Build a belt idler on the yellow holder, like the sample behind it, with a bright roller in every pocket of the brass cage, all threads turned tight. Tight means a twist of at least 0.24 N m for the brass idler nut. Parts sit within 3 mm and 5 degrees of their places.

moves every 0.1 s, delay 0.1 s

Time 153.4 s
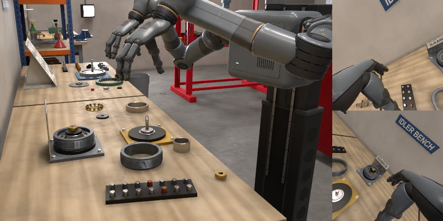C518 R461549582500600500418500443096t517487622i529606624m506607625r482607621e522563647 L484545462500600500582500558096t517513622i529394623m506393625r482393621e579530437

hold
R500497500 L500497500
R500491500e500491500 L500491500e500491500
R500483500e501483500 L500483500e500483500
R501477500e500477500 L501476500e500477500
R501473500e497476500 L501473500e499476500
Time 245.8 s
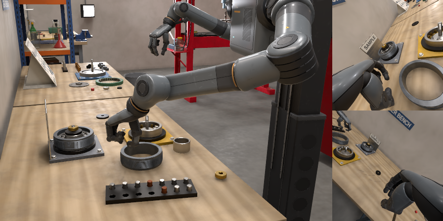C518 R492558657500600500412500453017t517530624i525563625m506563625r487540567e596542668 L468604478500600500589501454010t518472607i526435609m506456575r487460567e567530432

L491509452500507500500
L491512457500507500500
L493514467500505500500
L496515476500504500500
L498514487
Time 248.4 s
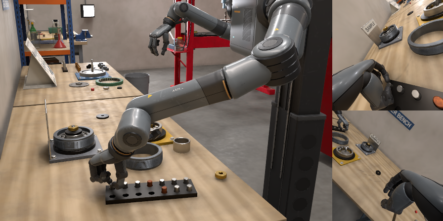C518 R492558657500600500412500453017t517530624i525563625m506563625r487540567e596542668 L463621450500600500582500443003t517470608i525444609m506456575r487460567e560533436

Lt500497499i500501498m500500497r500500497
Lt500496499i500503498m500500497
Li500503499m500500497r500500497
Lm500500497r500500497
Lt501498500m500500497
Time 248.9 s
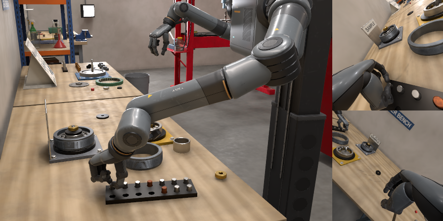C518 R492558657500600500412500453017t517530624i525563625m506563625r487540567e596542668 L463621450500600500582500443002t517468607i525444608m506456571r487460563e560533436

L500499500m500500497r500499498
L500492500
L500484501
L501473508500501501500t500496499i500503499r500499499
L503467518e507480490
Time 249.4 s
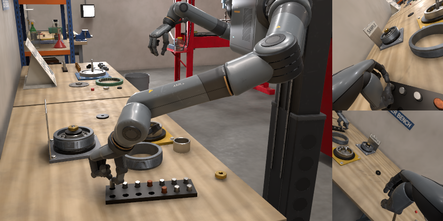C518 R492558657500600500412500453017t517530624i525563625m506563625r487540567e596542668 L463616451500600500582500442002t518468608i525444608m506456567r487459560e561531435

L505467531500501500500e506479491
L507472543500502499500e504485494
L507479551e502493497
L507485554501501500500
L508490555501501500500
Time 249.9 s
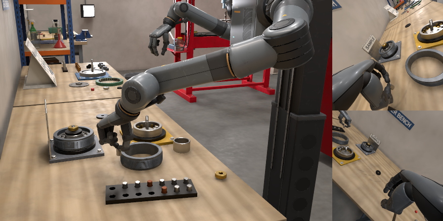C518 R492558657500600500412500453017t517530624i525563625m506563625r487540567e596542668 L466601471500600500580500440001t517468608i525444609m506456567r487458560e564523431

L509493555500502500500
L508494556500502500500
L508496556
L508499555501501500500
L508500555501502500500
